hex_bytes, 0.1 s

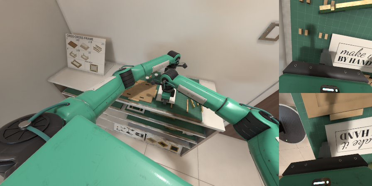R 171 543 409, 7 100 -4, 31 2 95, 0. L 242 543 625, 8 100 -1, -31 2 -95, 0. Base. Camera 1376, 0 74 67, 100 0 0

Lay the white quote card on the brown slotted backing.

7FC80F7FC800800800FFF7FF80C801800800800FF6800800800
